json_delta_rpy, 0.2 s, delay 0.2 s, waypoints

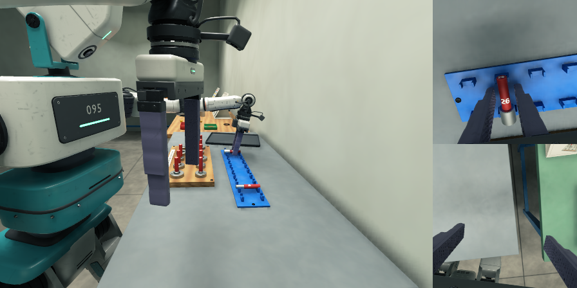R 420 -160 225, 0 0 -100, 0 -100 0, 128. L 434 563 25, -20 -5 -98, 26 -97 0, 31. Base. Camera 534 -454 367, -18 94 -29, 98 19 2

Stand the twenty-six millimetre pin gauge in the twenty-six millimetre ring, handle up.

{"right": {"position": {"x": 0.6, "y": 0.9, "z": 0.3}}, "left": {"position": {"x": 0.4, "y": 0.9, "z": -0.1}, "rotation": {"roll": 0.0, "pitch": -0.1, "yaw": 0.0}, "grip": 0.06}, "base": {"forward": 0.1, "left": 0.0, "turn_left": 0.0}}
